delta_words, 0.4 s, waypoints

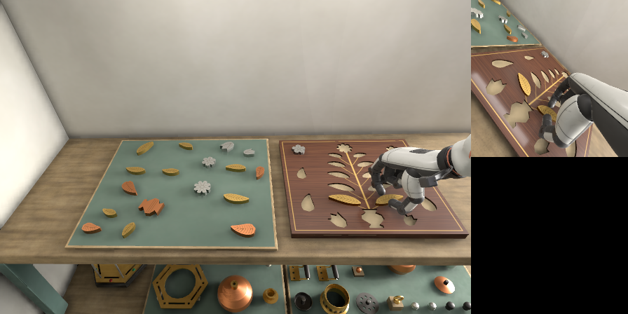R 364 583 505, -4 100 -1, -31 -1 95, 11, tips 26 43 155, 26 86 157, 9 64 89, -15 61 80, -31 59 73. Base. Camera 605, -2 65 76, 100 4 0

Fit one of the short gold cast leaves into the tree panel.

R left 26 up 16 away 17 open 6t500497500i499506500m500499511r500497508l500497507 B500500500
